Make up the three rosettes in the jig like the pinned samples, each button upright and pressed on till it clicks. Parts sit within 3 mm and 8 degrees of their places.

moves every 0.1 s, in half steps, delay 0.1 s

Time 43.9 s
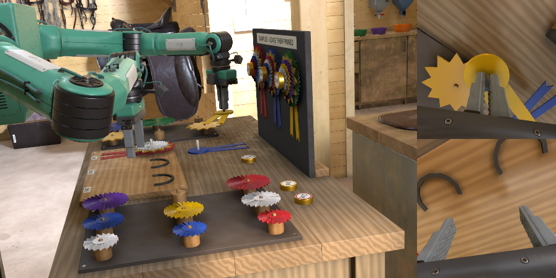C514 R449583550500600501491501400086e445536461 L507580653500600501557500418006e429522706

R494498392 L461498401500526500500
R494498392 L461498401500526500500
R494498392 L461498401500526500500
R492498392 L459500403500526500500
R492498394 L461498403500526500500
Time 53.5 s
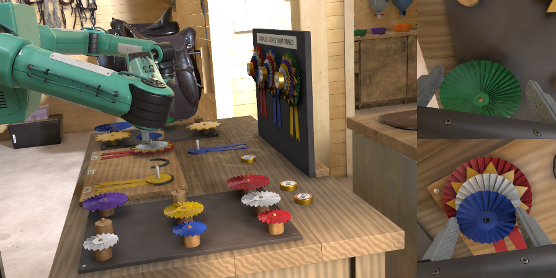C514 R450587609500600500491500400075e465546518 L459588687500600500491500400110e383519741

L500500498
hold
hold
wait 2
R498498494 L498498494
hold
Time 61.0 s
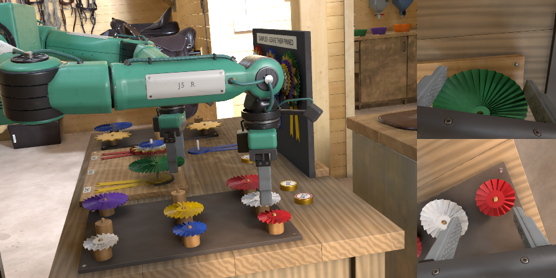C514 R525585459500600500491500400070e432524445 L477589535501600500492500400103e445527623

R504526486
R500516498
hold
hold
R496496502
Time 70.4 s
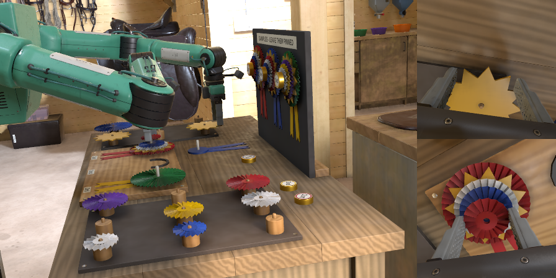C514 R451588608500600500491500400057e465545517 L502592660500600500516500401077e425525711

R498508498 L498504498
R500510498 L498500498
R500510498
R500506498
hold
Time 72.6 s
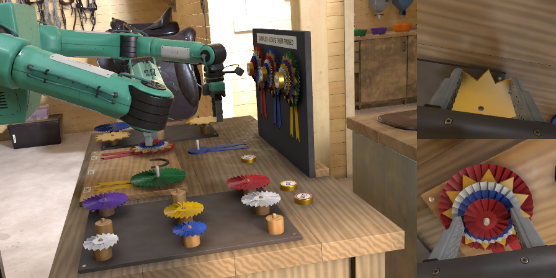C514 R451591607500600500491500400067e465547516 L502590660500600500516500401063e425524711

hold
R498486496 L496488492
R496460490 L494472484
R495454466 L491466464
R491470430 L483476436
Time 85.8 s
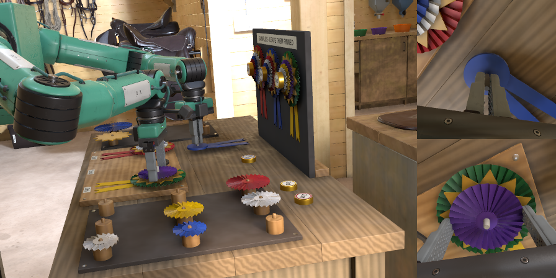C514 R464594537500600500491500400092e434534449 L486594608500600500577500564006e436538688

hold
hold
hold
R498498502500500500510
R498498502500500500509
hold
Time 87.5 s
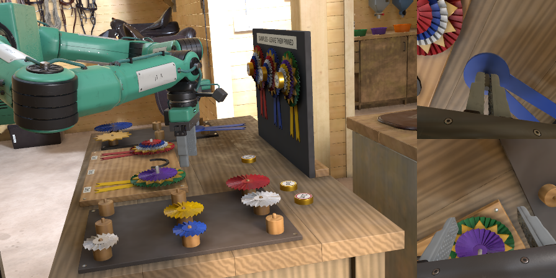C514 R490583524499600500483500401061e436527449 L484581605500600500593500537006e439531687

R591498453500510498500 L484494486500538500500
R591498453500508498500 L484496484500536500500
R591498453498508498500 L484498484500536500500
R591498455498508500500 L484498486498538500500
R591498455500508500500 L484498486498538500500
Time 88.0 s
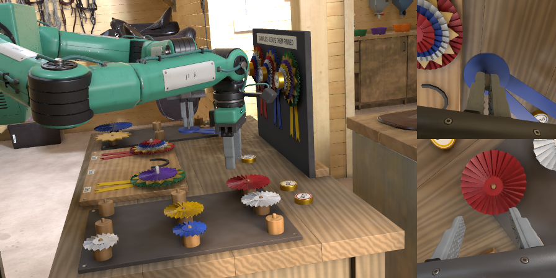C514 R516584510499600500475500403060e443528455 L480580601500600501600500502006e440529685

R589498455500508498500e541492543 L484498486500536500500
R587498455498510498500e541494549 L484498484500536500500
R577498461498508498500e541500553 L484498484500538500500
R562506471498506498500e537500551 L484498486500538500500
R540516481 L484498486500538498500
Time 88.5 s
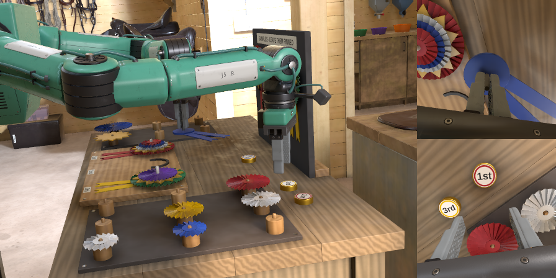C514 R540584498499600501467500405060e453527467 L477580596500600500594501466006e442528682

R518526492498502498500 L484498486500538498500
R504518498 L484496486500536500500
L484498484500536500500
L484498484498538500500
L484498486498538500500
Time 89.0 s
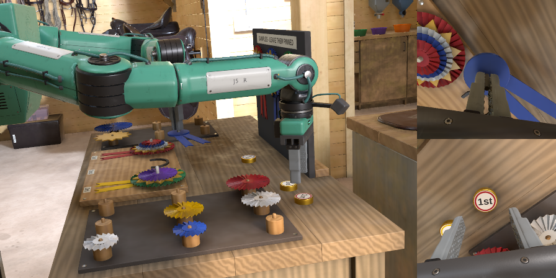C514 R544588496500600500466500406060e454528469 L473580591500600500576500435006e443527680

L484498486500538500500
L484500486500538500500
L484498484500536500500
L484498484500536500500
L486498486500538500500
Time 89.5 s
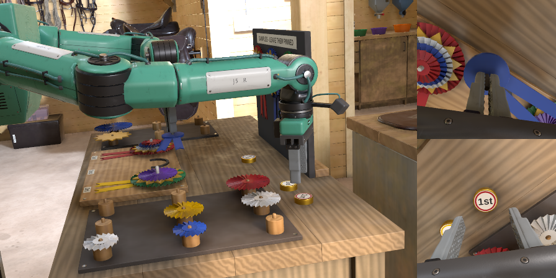C514 R544588496500600500466500406060e454528469 L469580587500600500547500412006e444526676

L486498486500538500500
L484498486500536500500
L484498484500538500500
L484498484500538500500
L484498486500536500500
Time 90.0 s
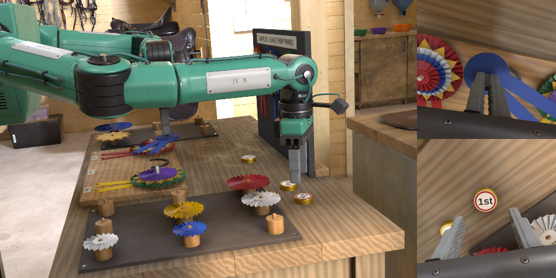C514 R544588496500600500466500406060e454528469 L466580582500600500512500401006e445525673

L484498486500538500500
L484500484500538500500
L484500484498538500500
L484500486498536500500
L484502486500536500500
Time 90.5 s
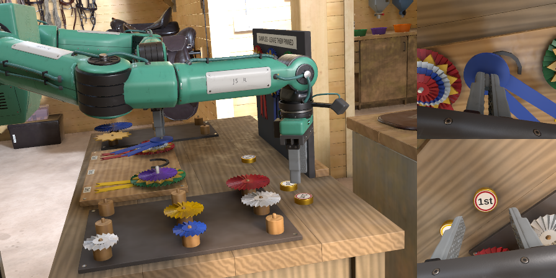C514 R544588496500600500466500406060e454528469 L462580577500600500476500403006e446524669

L484504486500538500500
L486506486500538500500
L488508488500538500500
L488512490500538500500
L488514492500536498500
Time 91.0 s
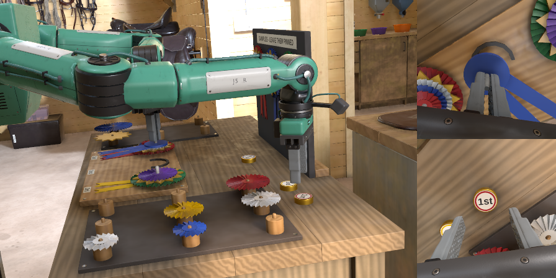C514 R544588496500600500466500406060e454528469 L459583573499600500443500418006e447524666

L492518494500534498500
L494522498500532500500
L496532500500520500500
L498536502
L498522502
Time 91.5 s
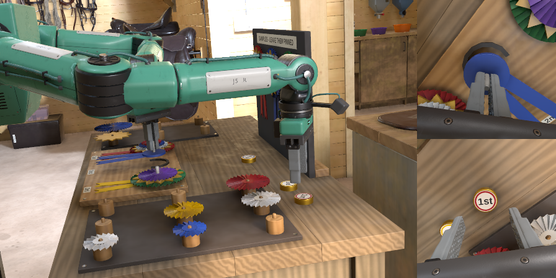C514 R544588496500600500466500406060e454528469 L458590572500600500423500436006e447527664

hold
hold
hold
hold
R502514500 L496502500498500510500
R506530498 L494504500496502520500
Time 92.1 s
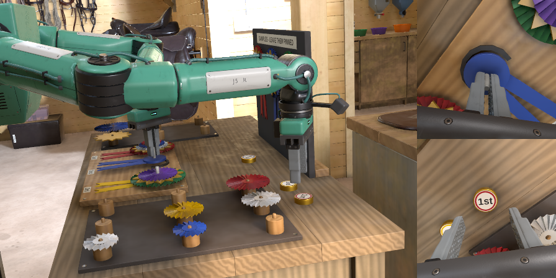C514 R544588496500600500466500406060e454528469 L458592572500600500423500436006e447528664

R508540500 L496506502496502518500
R506540500 L498506502496500514500
R500536500 L502502502
R498526500 L504500502500500500500
R498512502 L500502502502500492500
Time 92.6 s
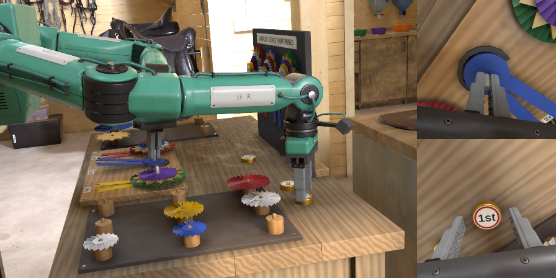C514 R546599496500600500466500406060e456533473 L458594572486599497424487436006e446531665

L498504502504500484500
L496504502504500482500
L496504502502500484500
hold
hold
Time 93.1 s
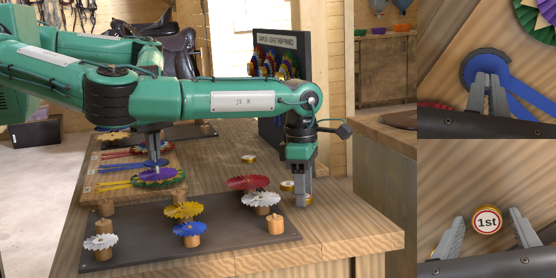C514 R546601496500600500466500406060e456534474 L458595572500600500423500436006e447529664

hold
R496496500500500500460
R496496500500500500460
R498496502500500500460
R498498502500500500461
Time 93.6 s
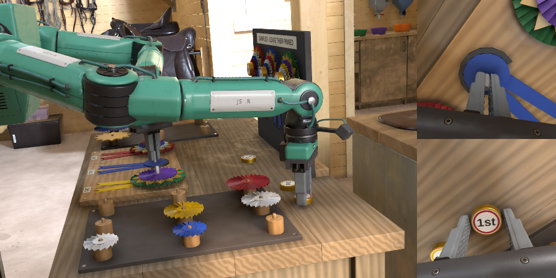C514 R546601495500600500466500406039e456534474 L458595572500600500423500436006e447529664

R498496502
R496492502
R496486502
R498480500
R498474502
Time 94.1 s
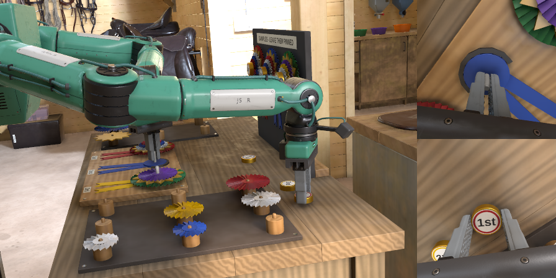C514 R546599495500600500466500406039e456533473 L458595572500600500423499436006e447529664

hold
R498492502
hold
hold
L498498502500500500520
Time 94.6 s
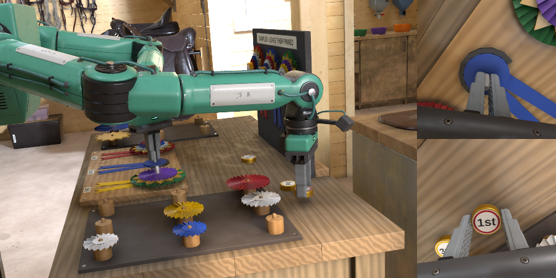C514 R546597496500600500466500406039e456532473 L458595572500600500423499436006e447529664

hold
hold
L498498500
R496492502 L498494500
R496472502 L498470502e500496502
R494450504 L494446508500498498500
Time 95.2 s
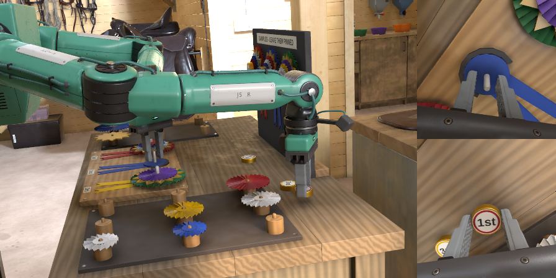C514 R546596496500600500466500406039e456532473 L458594572499600500423499436026e447529664

R482436520500496500500 L483448538500492498500
R467436538500490500500e490476480 L473462570500484500500
R449454561500488500500 L467478592500480500500
R435480577500488500500 L464492601500480500540
R431494583502488500500 L464500603500480502540
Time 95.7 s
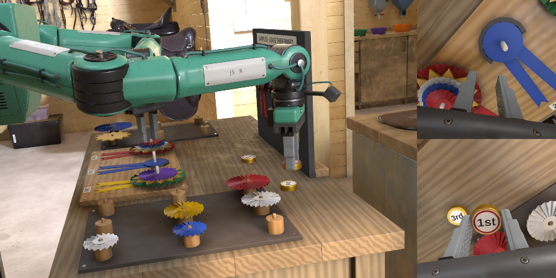C514 R539583503500600500472500404039e453527467 L453584585500600500430500428026e444524678

R431500583502488502500 L464500601500478502540
R429500583500488502500e498506500 L462500601500478500540
R429498585500488500500e502504504 L462500601502480500540
R429498585500488500500e504508508 L462500603502480500500
R429500585502488502500 L464500601500480500500
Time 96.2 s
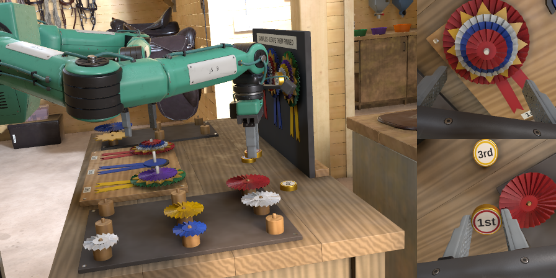C514 R518582528501600500484500401039e450529464 L443584616500600500447500415110e426523711

R429500585502488502500 L464500601500480502500
R431500583500488500500 L464498601500480502500
R431498583500488500500 L464498601500478500500
R429498583500488500500e521508534 L462498601502478500500
R429498583500488500500 L462500599502480500500
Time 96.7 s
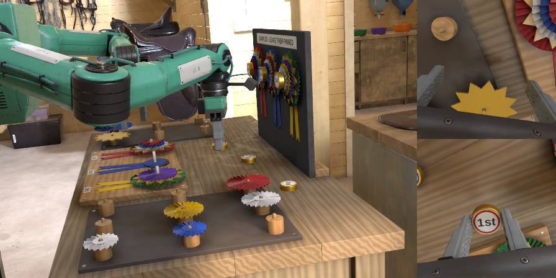C514 R499582551500600500496500400039e454532471 L433584644500600499466499406110e398521734

R431498583500488502500 L464500599500480500500
R431500581500488502500 L464498599500480500500
R431500581500488500500 L467500596502480500500
R431498581502488500500 L471504584502482500500
R431498581502488500500e525510566 L475510568500486500500
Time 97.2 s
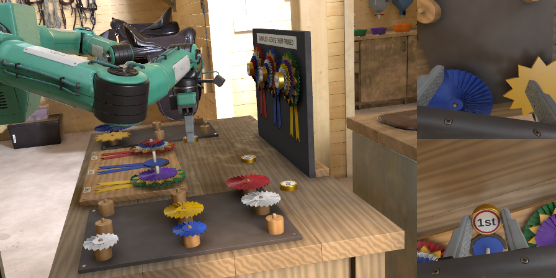C514 R481582572500600500506499400039e459536482 L424584669500600499483500402110e370517745

R431500581500488500500 L483520542500490500500
R431500581500488500500 L492528520502494500500
R431500579500488500500 L498520506
R433498575502488500500
R441500567502490502500 L498498496500500500500
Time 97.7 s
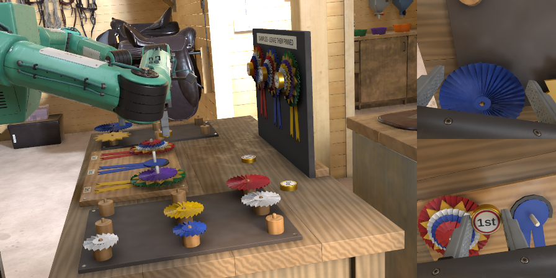C514 R460582597501600499519499402039e466540507 L421589680500600500491500400110e357516746

R449506555500490502500 L498496496
R465516535500494500500
R482522518
R492514506502498500500e500502506
R496504500
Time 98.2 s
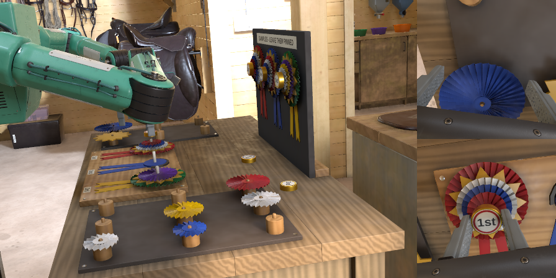C514 R451586608500600500524500403039e466543517 L421589680500600500491500400110e358516746

hold
hold
hold
hold
R500498494 L498498496
L500498494
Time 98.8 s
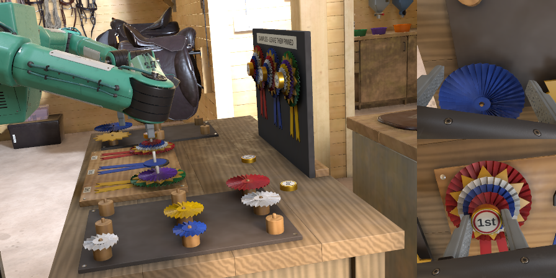C514 R451586608500600500525500403039e466543517 L421589680500600500491500400110e358516746

hold
R498498496
hold
hold
R500500498 L496506498
R500502496500498500500 L496514498
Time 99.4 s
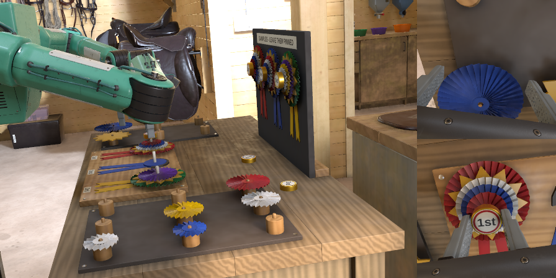C514 R451586608500600500525500403039e466543517 L421589680500600500491500400110e358517746

R498504496 L498518498
R498506498 L498518498
R500510498 L498512500
R500514498 L498506498
hold
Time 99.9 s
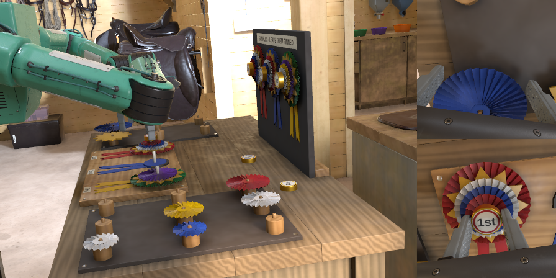C514 R451588608500600500526500403039e466544516 L421594680500600500491500400110e359518746

hold
hold
L498498498500500500487
hold
hold
hold
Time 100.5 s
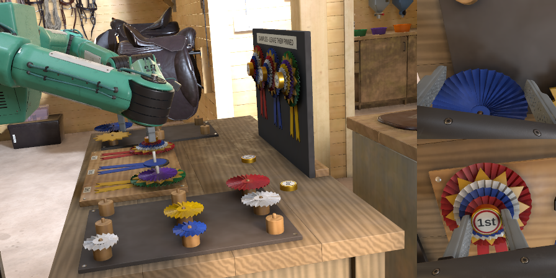C514 R451589608500600500526500403039e466544516 L420594680500600500491500400104e359518746

L500494498
L500490498500500500493
L500484498
L498476498500500500504
L498478498
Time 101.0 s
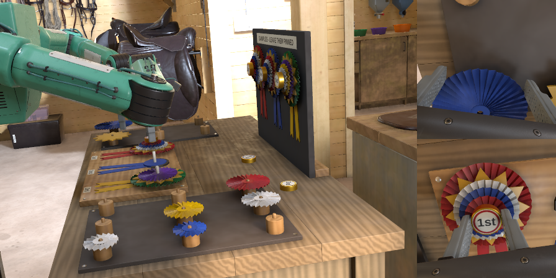C514 R451589608500600500526500403039e466544516 L421591680500600499491499400104e358517746

hold
hold
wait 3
R498500498500500500510
R498496498
R498490498
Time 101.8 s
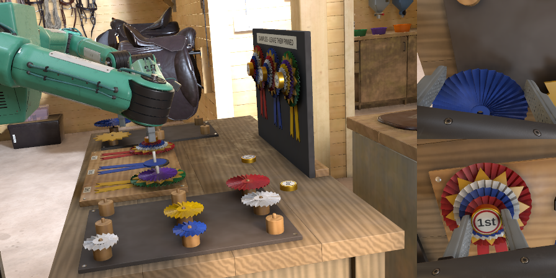C514 R451589608500600500526500403049e466544516 L421590680500600499491499400104e358517746

R498482498
R498482498
R500486498500500498500
hold
hold
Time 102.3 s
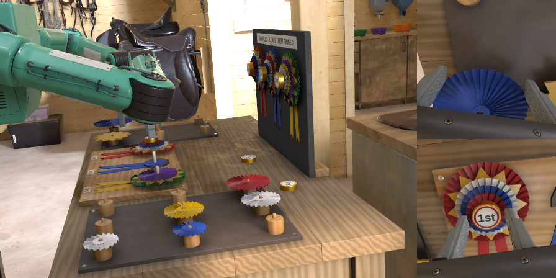C514 R451586608500600500526500403049e467543517 L421590680500600499491499400104e358517746

R498498496500500500467
hold
R498498498
hold
R498500498
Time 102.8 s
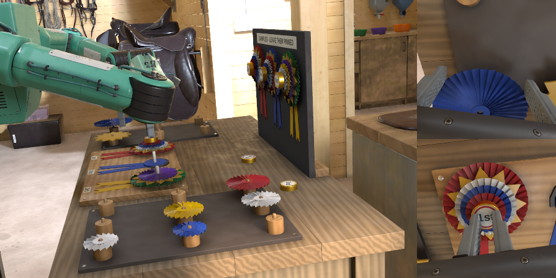C514 R451586607500600500526500403016e467542517 L421590680500600499491499400104e358517746

R498506498
R498514498
R498520498
R498528496
R498538496
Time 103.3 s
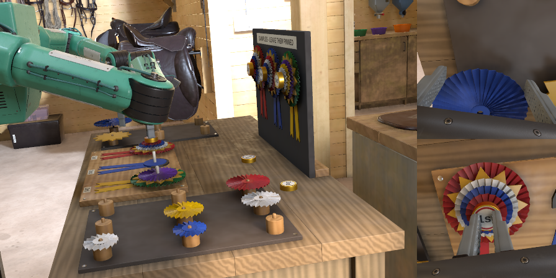C514 R451587608500600500526500403016e466543516 L421590680500600500491500400104e358517746

R500544496
R500546496
R500544496
R500530496
R500514496
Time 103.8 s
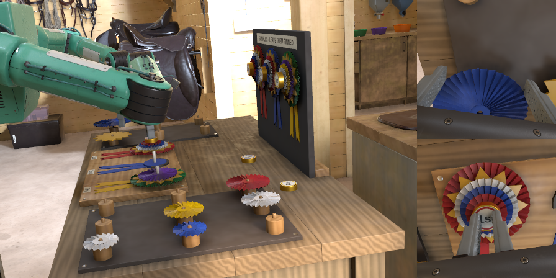C514 R451587608501600500526500403016e466544516 L420590680500600500491500400104e358517746

R498500496
R498490496500500500530
R498484498
R496486498
hold
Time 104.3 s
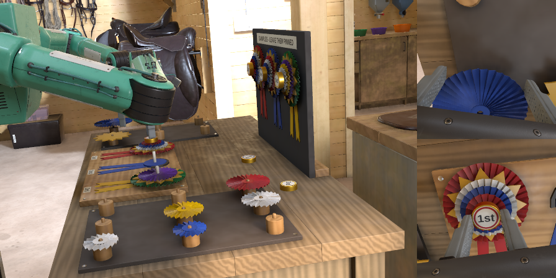C514 R451585608500600500526500403046e466543517 L421590680500600499491499400104e358517746

hold
R500498498
hold
R500498492500500500540
R504498468
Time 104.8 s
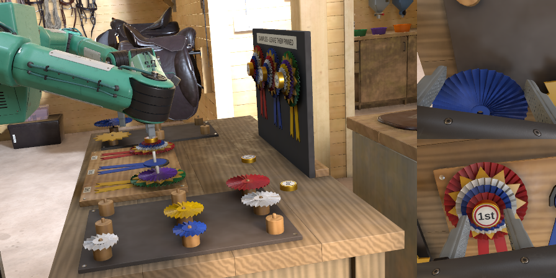C514 R451585607500600500526500403054e466543516 L421590680500600499491499400104e358517746

R511498440
R517498416502498500500e489488414
R522498400502496500500e484482398 Le504494498
R524498394500496500500
R524498392498496500500
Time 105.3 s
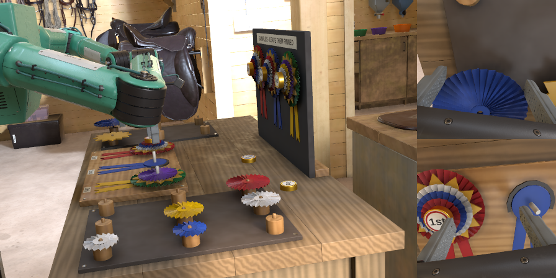C514 R457585584500600501528501404086e462539492 L421590680500600499491499400104e358516746

R524498394498496500500
R524496394500496500500
R524498392500496500500
R524498390500496500500
R524498390500496500500e435468409
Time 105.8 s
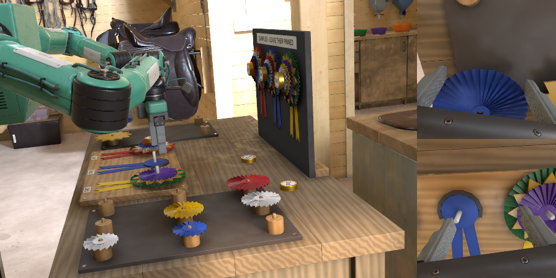C514 R463584558500600500532500405086e452535469 L421590680500600499491499400104e358516746

R524498392498496500500e437464421
R524496394498496500500
R524498394500496500500
R522498394500496500500
R524496392
